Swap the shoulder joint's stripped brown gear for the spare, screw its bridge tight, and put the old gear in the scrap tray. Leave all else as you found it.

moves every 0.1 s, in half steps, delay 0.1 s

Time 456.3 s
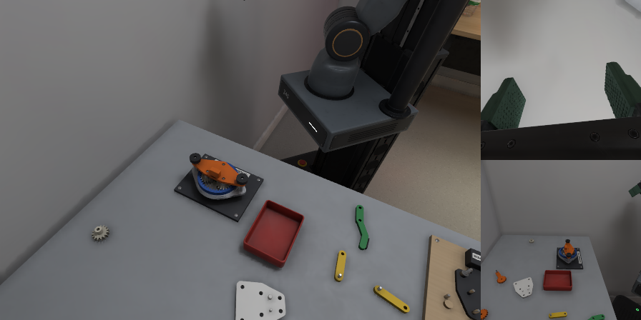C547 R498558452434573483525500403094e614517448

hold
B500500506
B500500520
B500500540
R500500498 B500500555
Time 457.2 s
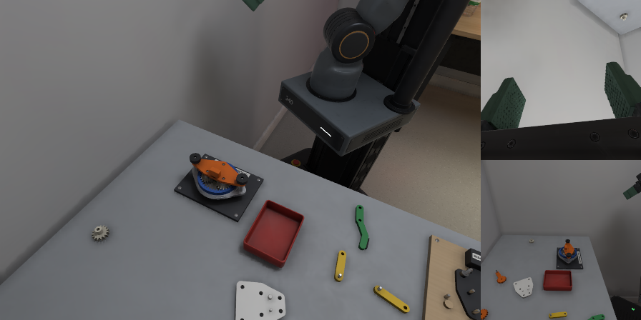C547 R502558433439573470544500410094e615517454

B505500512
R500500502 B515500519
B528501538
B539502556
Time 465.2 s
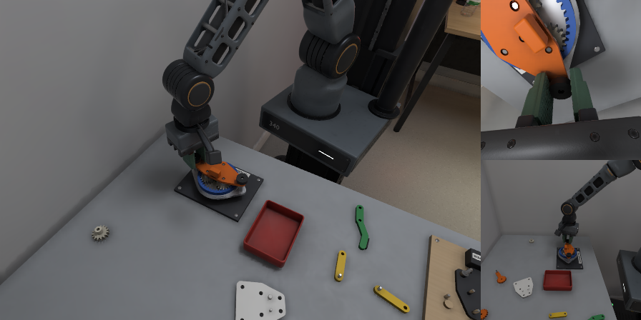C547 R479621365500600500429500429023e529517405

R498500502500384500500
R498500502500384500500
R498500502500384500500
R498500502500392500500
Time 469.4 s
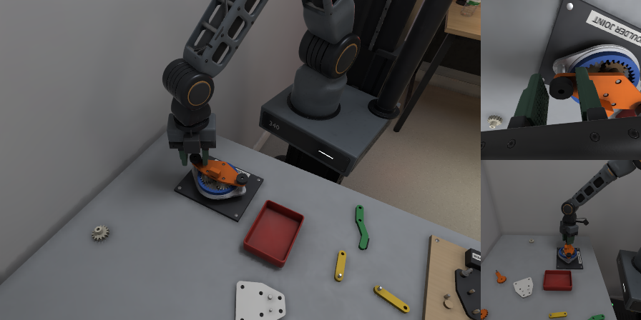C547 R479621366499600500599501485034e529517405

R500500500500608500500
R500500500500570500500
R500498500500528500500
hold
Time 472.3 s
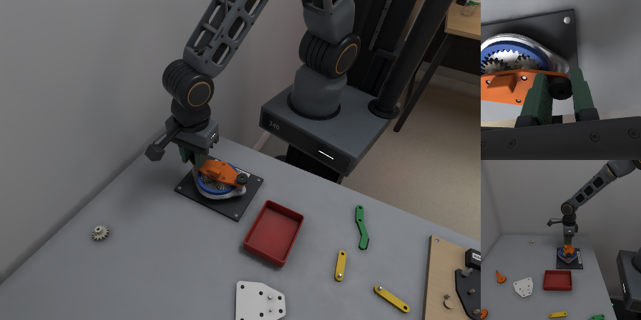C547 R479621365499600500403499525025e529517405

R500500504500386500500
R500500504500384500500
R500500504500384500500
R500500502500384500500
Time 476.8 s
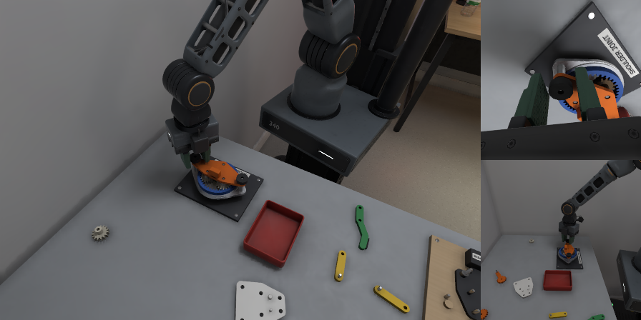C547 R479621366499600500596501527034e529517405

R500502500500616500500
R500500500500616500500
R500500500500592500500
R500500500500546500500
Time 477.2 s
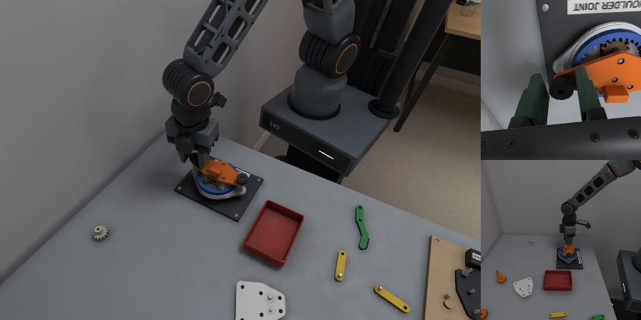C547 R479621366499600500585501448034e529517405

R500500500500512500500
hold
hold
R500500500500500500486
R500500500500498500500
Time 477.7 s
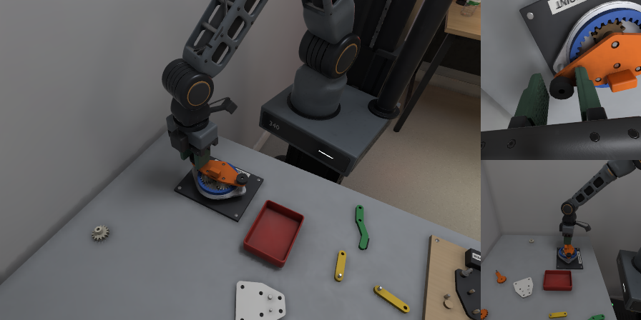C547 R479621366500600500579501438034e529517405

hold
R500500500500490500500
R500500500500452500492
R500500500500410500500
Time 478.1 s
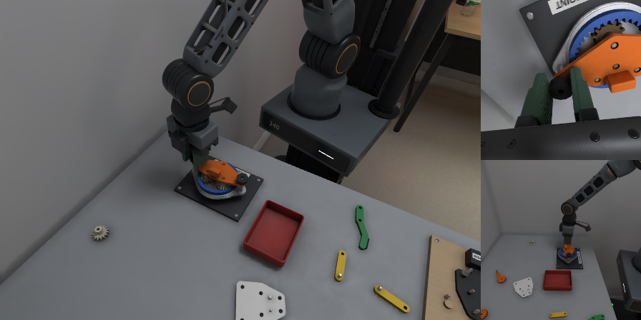C547 R479621366500600500582500443024e529517405

R500500500500388500500
R500500500500384500504
R500500500500384500500
R500500500500384500500
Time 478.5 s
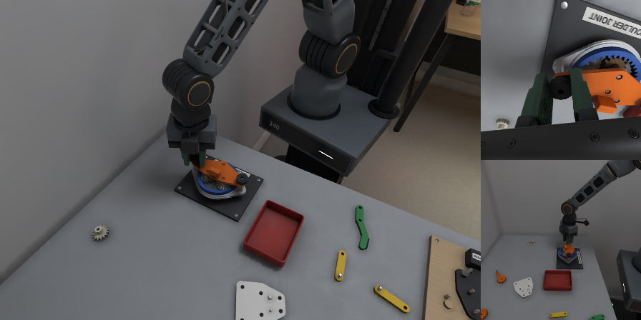C547 R479621366499600500598501518024e529517405

R500500500500386500500
R500500500500386500500
R500500502500384500500
R500500502500384500500
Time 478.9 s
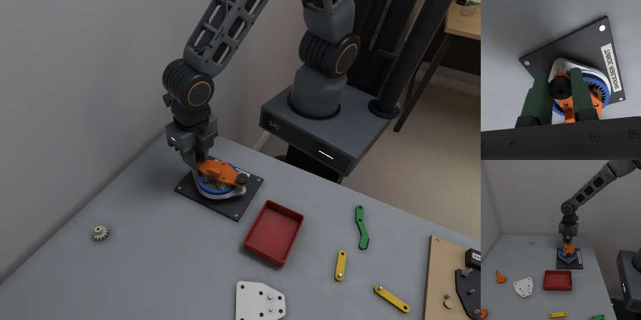C547 R479621366499600500553500585024e529517405

R500500502500384498500
R500500502500384498500
R500500502500384500500
R500498502500384500500
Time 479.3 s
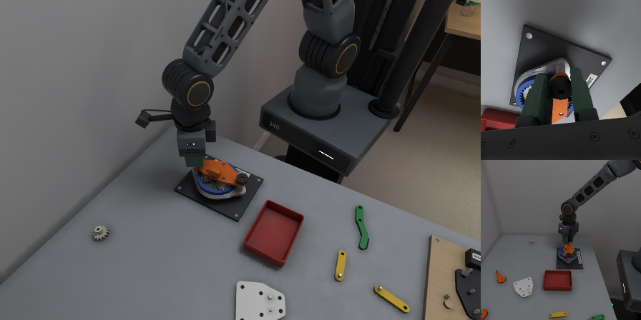C547 R479621365499600500473500596024e529517405

R500498502500384500500
R500498502500386500500
R500498502500384500500
R500498502502384500500
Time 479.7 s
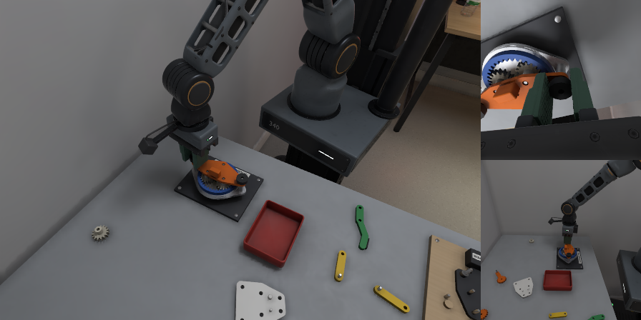C547 R479621365499600500411499546024e529517405

R500498502502384500500
R500498502500384500500
R500498502500384500500
R500498502500384500500
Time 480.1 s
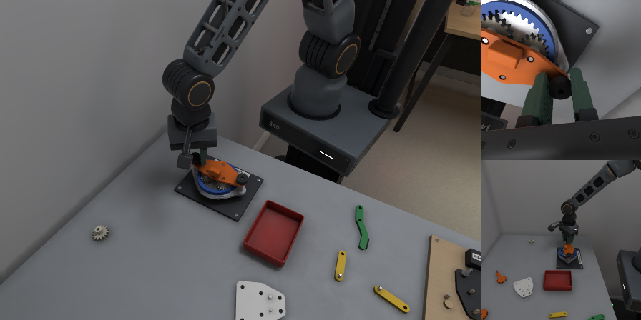C547 R479621365499600500407499464024e529517405

R500498502500384500500
R500498502500386500500
R500498502500386500500
R500498502500384500500
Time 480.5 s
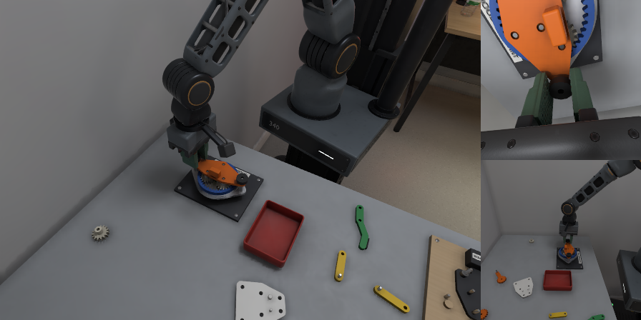C547 R479621365499600500463500407023e529517405

R500498502500384500500
R500498502500392500500
R500498502500430500500
R500498502500472500500
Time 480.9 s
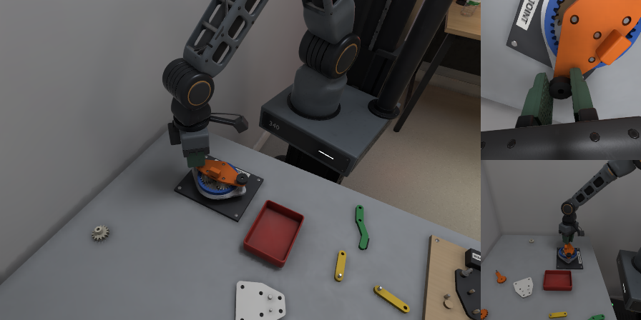C547 R479621365499600500532500405023e529517405

hold
hold
R500498502502502500514
R500498502502502500510
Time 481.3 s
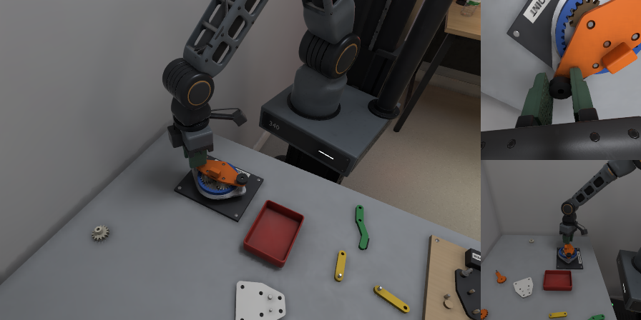C547 R479621365499600500544500410023e529517405

hold
hold
R500500500500508500500
R500500500500546500500
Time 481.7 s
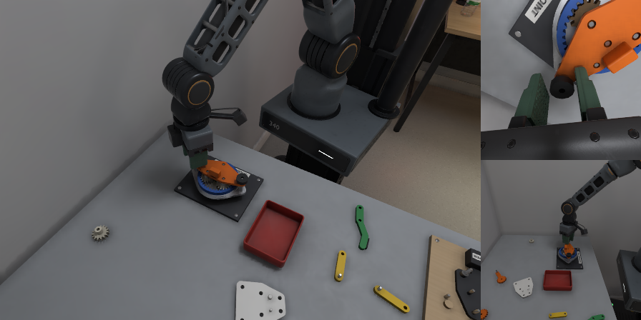C547 R479620366499600501542501409033e529517405

R500500500500588500500
R500500500500612500500
R500500500500616500500
R500500500500616500500
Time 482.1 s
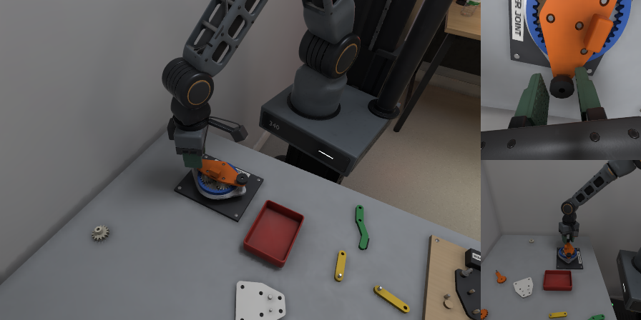C547 R479620366500600500472500404033e529517405

R500500500500616500500
R500500500500616500500
R500500500500616500500
R500500500500616500500
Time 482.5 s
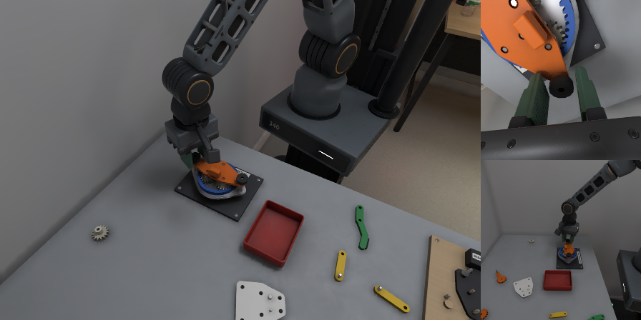C547 R479620366500600500410500456033e529517405

R500500500502616500500
R500500500502616500500
R500500498500616500500
R500500500500616502500
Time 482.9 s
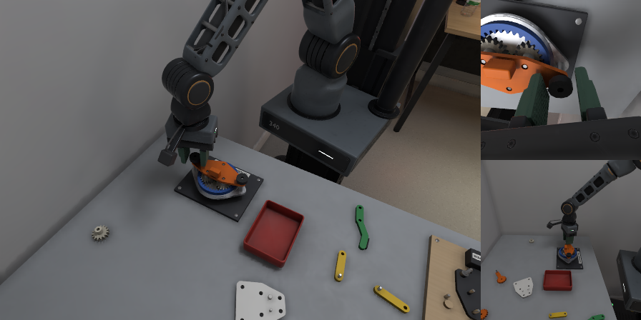C547 R479620366500600500407499537033e529517405

R500500500500616500500
R500500500500616500500
R500500500500616500500
R500500500500616500500
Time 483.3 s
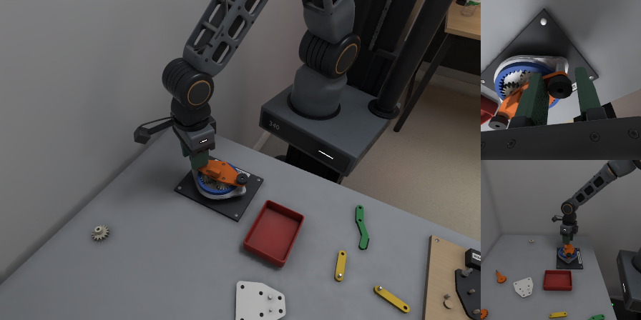C547 R479620366499600500465499594033e529517405

R500500500500616500500
R500500500500616500500
R500500500500616500500
R500500500500616500500
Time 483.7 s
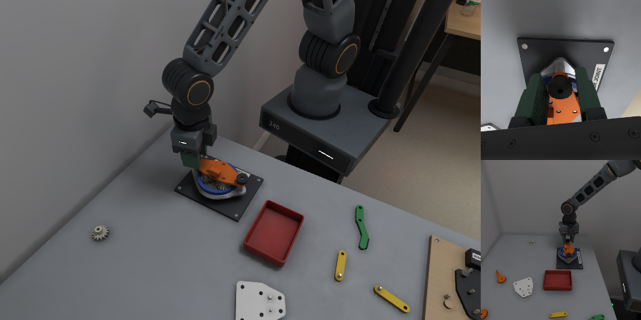C547 R479620366500600500546500589033e529517405

R500500500500616502500
R500500500500616502500
R500500500500616500500
R500500500500616500500
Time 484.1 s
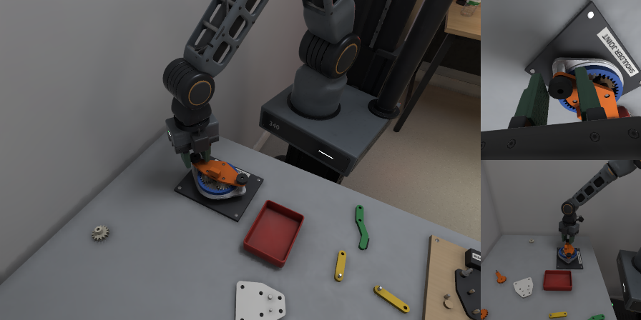C547 R479620366499600500597501526033e529517405

R500500500500616500500
R500500500500616500500
R500500500500608500500
R500500500500570500500
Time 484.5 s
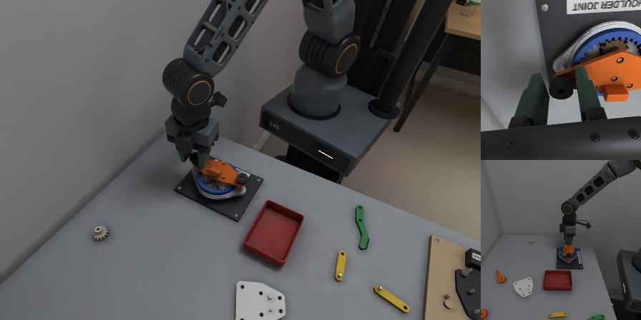C547 R479621366499600500585501448033e529517405

hold
R500500500500504500500
hold
R500500500500500500486
hold
R500500500500498500500
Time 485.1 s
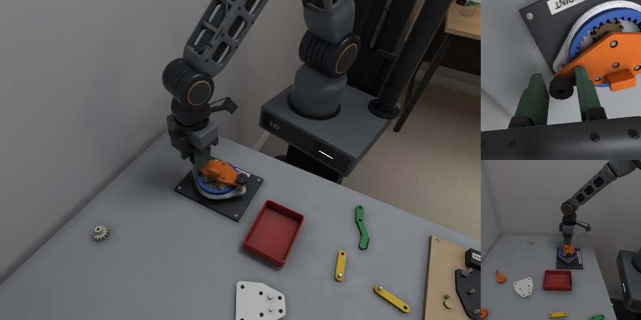C547 R479621366499600500578501437033e529517405

R500500500500496500500
R500500500500490500500
R500498500500452500500
R500498500500410500500
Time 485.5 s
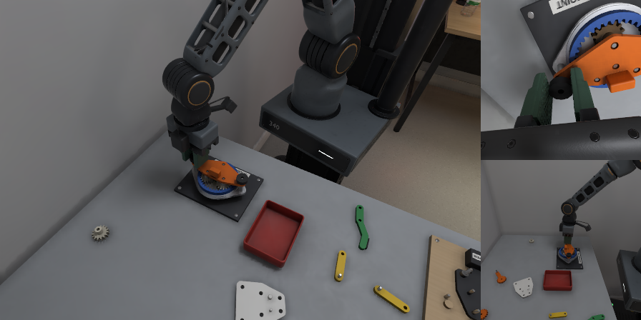C547 R479621366499600500586501449025e529517405

R500498500500390500490
R500498500500386500500
R500498500500384500500
R500498500500384500500
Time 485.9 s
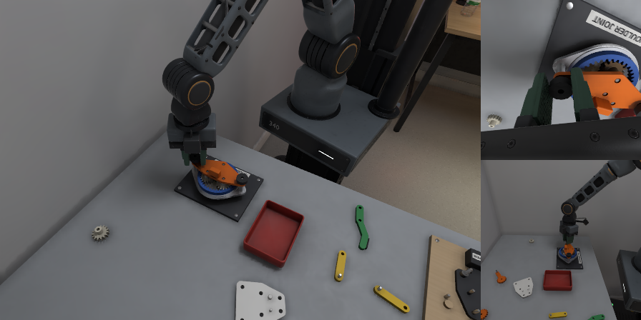C547 R479620366499600500596501527025e529517405

R500498500500384500500
R500498500500384500500
R500498500500384500500
R500498500500384500500
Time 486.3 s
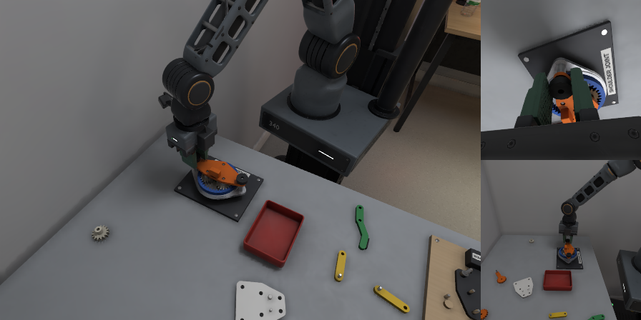C547 R479620366499600500544500590025e529517405

R500498502500384500500
R502498502500384500500
R502498502500384500500
R502498502500384500500
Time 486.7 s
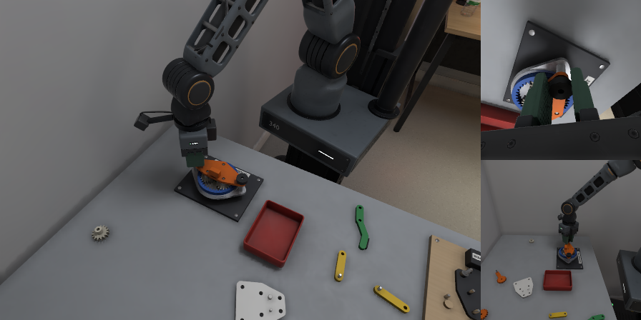C547 R479620365499600500464500593025e529517405

R502498502500384500500
R502498502502384500500
R500498502502384500500
R500498502502384498500
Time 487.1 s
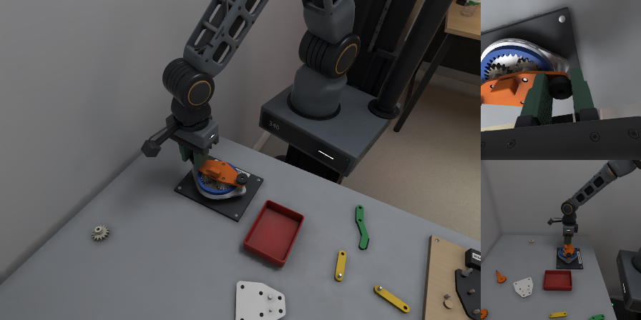C547 R479620365499600500407499536025e529517405

R500498502502384500500
R500498502500384500500
R500498502500384500500
R500498502500384500500
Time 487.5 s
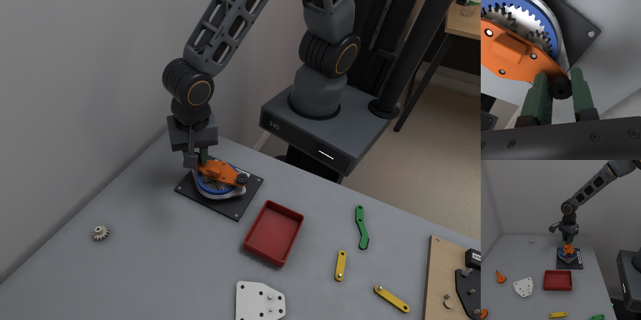C547 R479620365499600500411499455025e529517405

R500498502500384500500
R500498502500384500500
R500498502500386500500
R500498502500384500500
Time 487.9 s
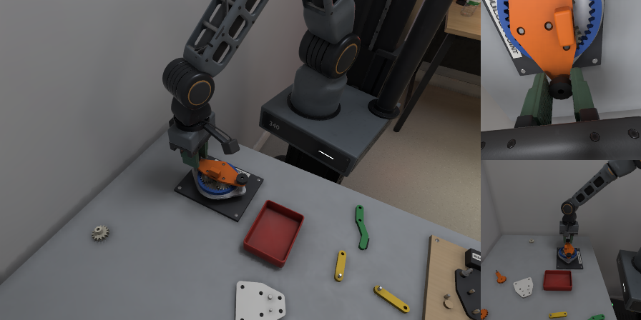C547 R479620365499600500463500407025e529517405

R498498502500384500500
R498498502500392500500
R498498502500430500500
hold
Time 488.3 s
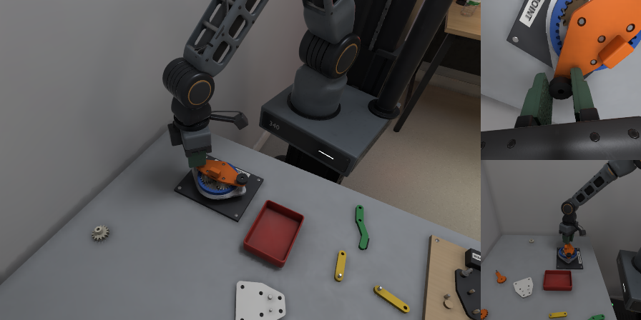C547 R479620366499600500539500408025e529517405

hold
hold
R498498502500500500514
R498498502500500500509
hold
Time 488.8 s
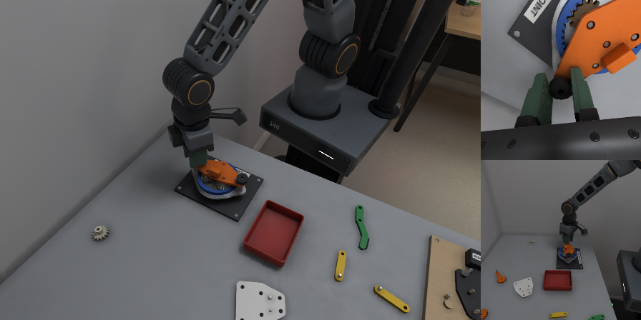C547 R479620366499600500544500410025e529517405

hold
R500500500
hold
R502500500500526500500
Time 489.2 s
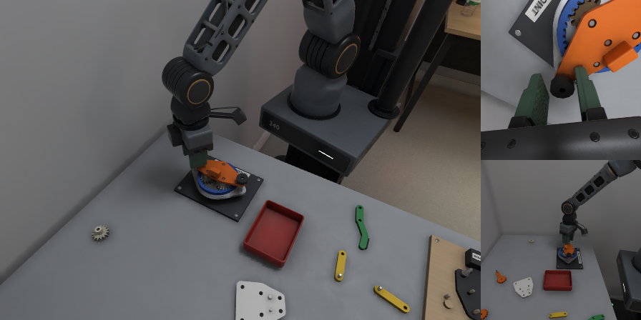C547 R479620366499600500544500410034e529517405

R500500500500570500500
R500500500500602500500
R500500500500614500500
R500500500500616500500
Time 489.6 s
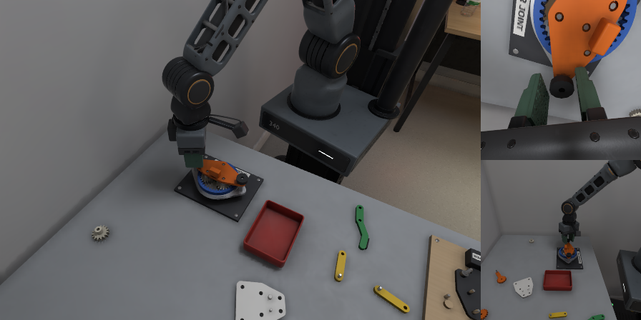C547 R479620366499600500483500401034e529517406

R500500500500616500500
R500500500500616500500
R500500500500616500500
R500500500500616500500
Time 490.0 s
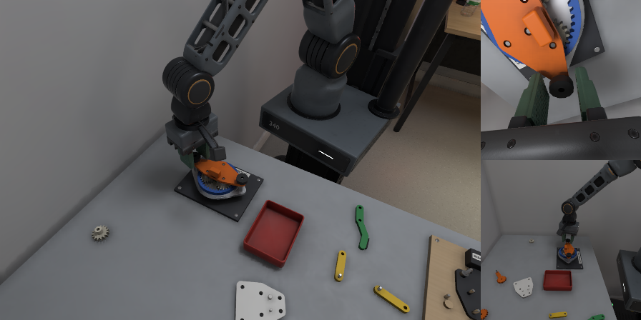C547 R479620366499600500416499446034e529517406

R500500500500616500500
R500500500500616500500
R500500500500616500500
R500500500500616500500
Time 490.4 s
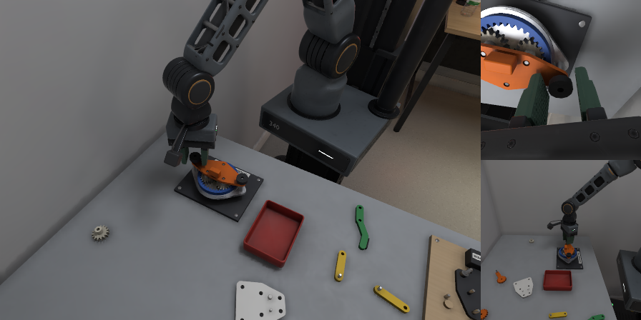C547 R479620366499600500404499526034e529517405

R500500500500616500500
R500500500500616500500
R500500500500616500500
R500500500500616500500
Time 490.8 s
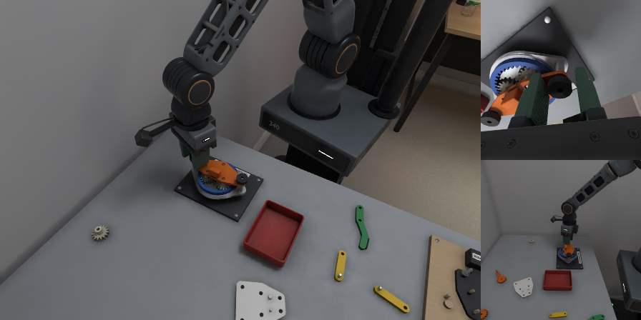C547 R479620366499600500446499584034e529517405

R500500500500616500500
R500500500500616500500
R500500500500616500500
R500498500500616500500
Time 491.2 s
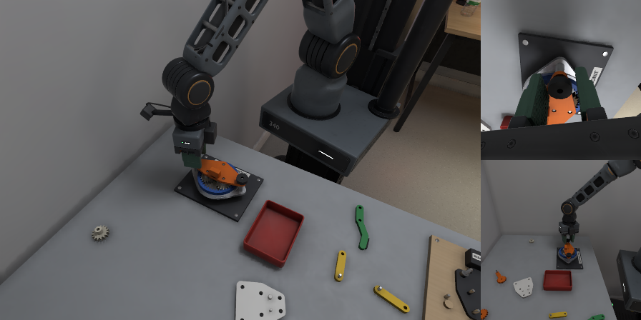C547 R479620366499600501536500593034e529517405

R500500500500616500500
R500500500500616502500
R500500500500616502500
R500498500500616500500
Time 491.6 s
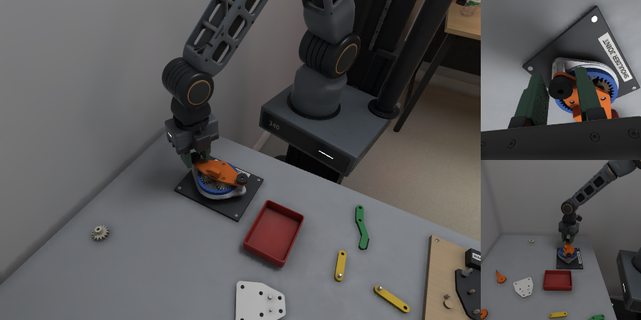C547 R479620366499600500593501536034e529517405

R500500500500616500500
R500500500500616500500
R500500500500616502500
R500500500500590502500
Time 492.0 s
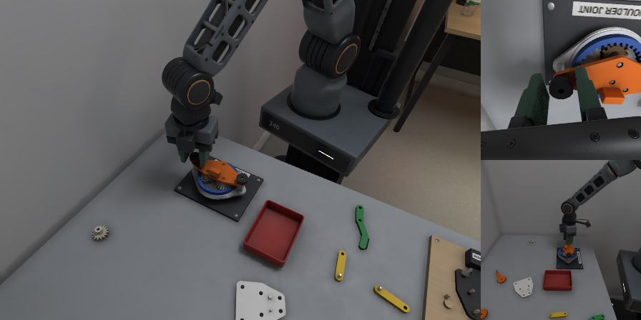C547 R479620366500600500594501465034e529517405

R500500500500546500500
hold
hold
hold
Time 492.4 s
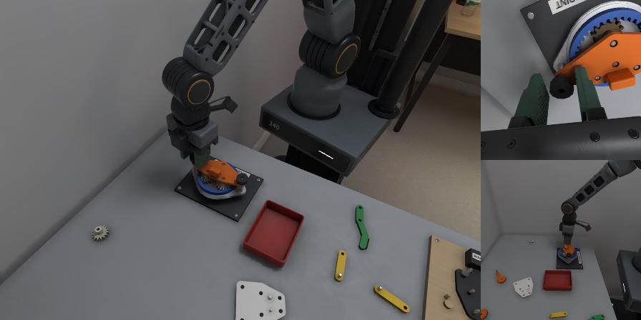C547 R479620366499600500579501438034e529517405

R500502500500498500486
hold
R500502500500498500500
R500500500500490500500
R498500500500454500491
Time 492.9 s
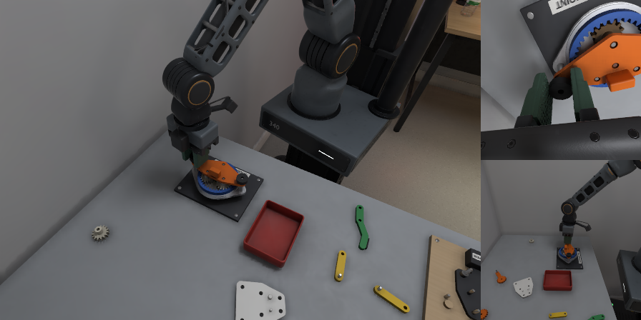C547 R479620366499600500581501441024e529517405

R500500500500414500500
R500500500500390500500
R500500500500386500500
R500500500500386500500
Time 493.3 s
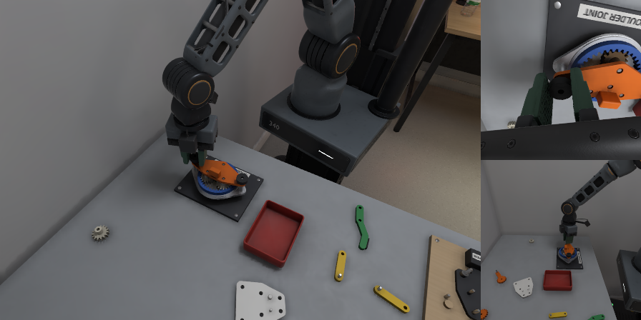C547 R479620366499600500600501506024e529517405

R500500500500388500500
R500500500500386500500
R500500500500386500500
R500500500500386500500
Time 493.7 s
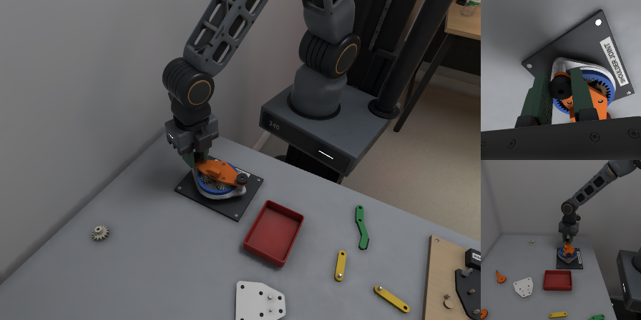C547 R479620366499600500571501570024e529517405

R500500500500388498500
R502500500500388498500
R502500502500386500500
R502500502500386500500
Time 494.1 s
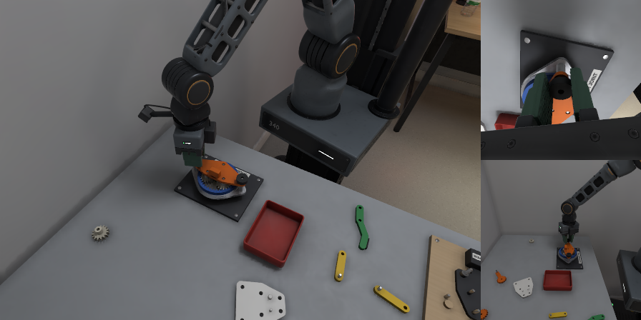C547 R479620365499600500499500600024e529517405

R502500502500386500500
R500500502500388500500
R500500502502394500500
R500496502502432500500
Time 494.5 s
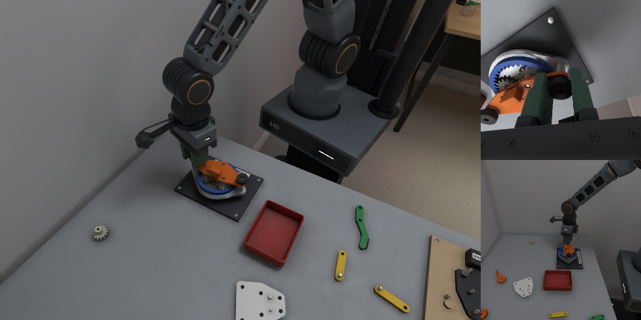C547 R479620365499600500421499561024e529517405

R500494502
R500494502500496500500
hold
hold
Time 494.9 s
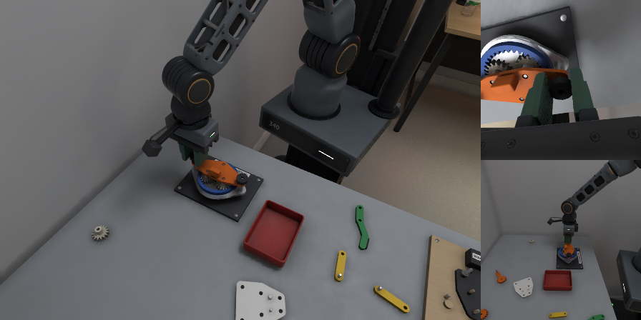C547 R479619366499600500414499551024e530517406

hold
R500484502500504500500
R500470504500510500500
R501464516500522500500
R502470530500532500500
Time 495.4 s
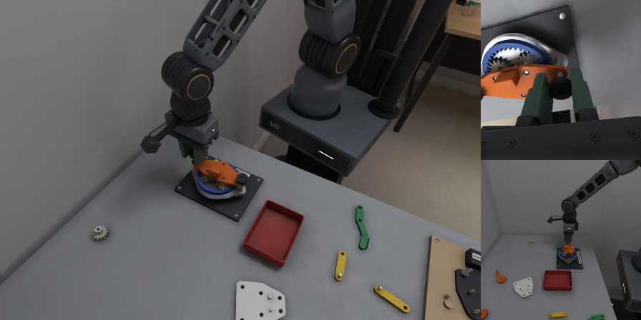C547 R479616366499600500416499555024e532515408

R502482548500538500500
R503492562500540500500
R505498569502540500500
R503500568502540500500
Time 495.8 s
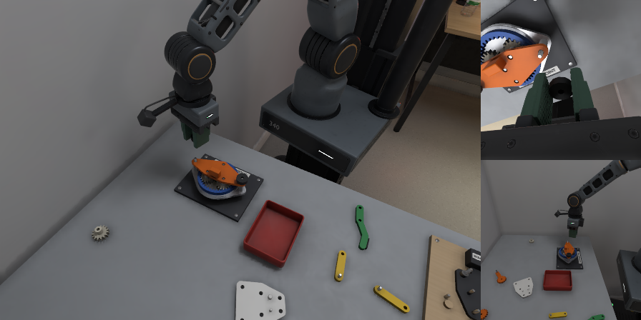C547 R479612375499600500432500573024e535512413

R503506562500540500500
R504514556500540500500
R502522548500540500500
R501528540502540500500
